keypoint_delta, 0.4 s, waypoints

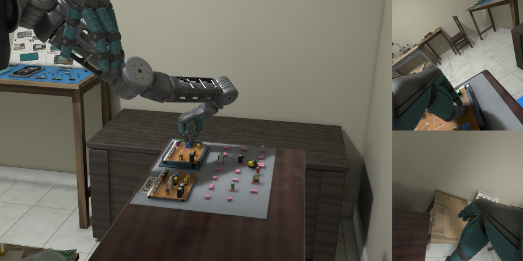R -159 175 814, 0 100 0, 78 0 -62, 96, tips 15 -12 123, 21 106 124, 4 106 125, -13 107 122. L -11 654 1711, -5 100 3, 99 5 -12, 0, tips 16 -37 124, 16 -53 126, 7 -45 63, -10 -43 55. Base. Camera 682, 1 34 94, 100 -2 0

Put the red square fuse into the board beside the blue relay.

R499501500501499500501499500t500500500 L498502500504500497495500498t500504500i499495500m500500500r500500500 B500501500
